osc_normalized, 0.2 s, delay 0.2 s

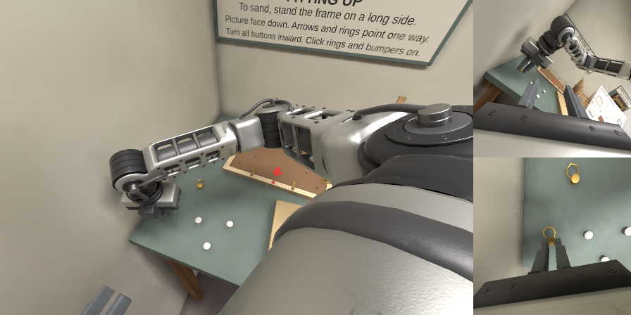R 421 -143 47, 11 -15 -98, -74 -67 2, 14. L 283 19 151, 35 -93 0, -78 -30 55, 49. Base. Head -47 46. Camera 95 -59 539, 47 -51 -72, -73 -68 0

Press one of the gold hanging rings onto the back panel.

[-0.068, -0.132, 0.074, -0.006, 0.140, 0.498, 1.00, 0.000, 0.000, 0.000, 0.000, 0.000, 0.000, 0.12, 0.000, 0.000, 0.000, 0.000, 0.000]
